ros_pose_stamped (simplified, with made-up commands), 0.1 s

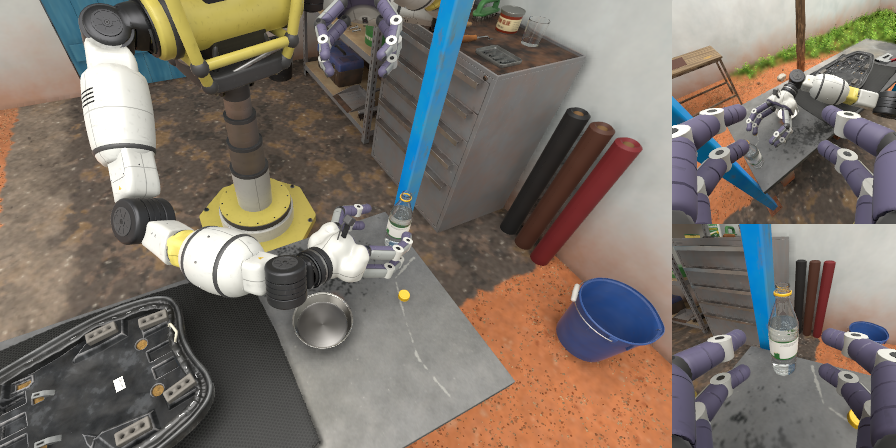R 826 -75 135, -5 95 -31, 100 5 0, 109, tips 29 -67 235, 29 68 234, -29 68 234, -29 -67 234. L 584 29 477, 56 -68 -46, -80 -58 -12, 109, tips 29 67 234, 29 -68 234, -29 -68 234, -29 67 234. Camera 1187 -604 868, -47 47 -75, 67 74 4
right_pose: {position: {x: 0.8263, y: -0.0750, z: 0.1345}, orientation: {x: -0.557, y: -0.588, z: -0.403, w: 0.426}}
right_gripper: {position: 0.1093}
right_thumb: {thumb_x: 0.0295, thumb_y: -0.0673, thumb_z: 0.2347}
right_index: {index_x: 0.0295, index_y: 0.0676, index_z: 0.2343}
right_middle: {middle_x: -0.0295, middle_y: 0.0676, middle_z: 0.2343}
right_ring: {ring_x: -0.0295, ring_y: -0.0671, ring_z: 0.2343}
left_pose: {position: {x: 0.5836, y: 0.0289, z: 0.4767}, orientation: {x: 0.747, y: -0.417, z: 0.483, w: 0.187}}
left_gripper: {position: 0.1094}
left_thumb: {thumb_x: 0.0295, thumb_y: 0.0673, thumb_z: 0.2344}
left_index: {index_x: 0.0295, index_y: -0.0677, index_z: 0.2342}
left_middle: {middle_x: -0.0295, middle_y: -0.0677, middle_z: 0.2342}
left_ring: {ring_x: -0.0295, ring_y: 0.0673, ring_z: 0.2344}

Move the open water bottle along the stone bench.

right_pose: {position: {x: 0.8269, y: -0.0650, z: 0.1225}, orientation: {x: -0.557, y: -0.588, z: -0.403, w: 0.426}}
right_gripper: {position: 0.1096}
right_thumb: {thumb_x: 0.0295, thumb_y: -0.0676, thumb_z: 0.2347}
right_index: {index_x: 0.0295, index_y: 0.0680, index_z: 0.2343}
right_middle: {middle_x: -0.0295, middle_y: 0.0680, middle_z: 0.2343}
right_ring: {ring_x: -0.0295, ring_y: -0.0676, ring_z: 0.2343}
left_pose: {position: {x: 0.5833, y: 0.0288, z: 0.4769}, orientation: {x: 0.746, y: -0.418, z: 0.483, w: 0.187}}
left_gripper: {position: 0.1097}
left_thumb: {thumb_x: 0.0295, thumb_y: 0.0676, thumb_z: 0.2344}
left_index: {index_x: 0.0295, index_y: -0.0682, index_z: 0.2342}
left_middle: {middle_x: -0.0295, middle_y: -0.0682, middle_z: 0.2342}
left_ring: {ring_x: -0.0295, ring_y: 0.0680, ring_z: 0.2342}
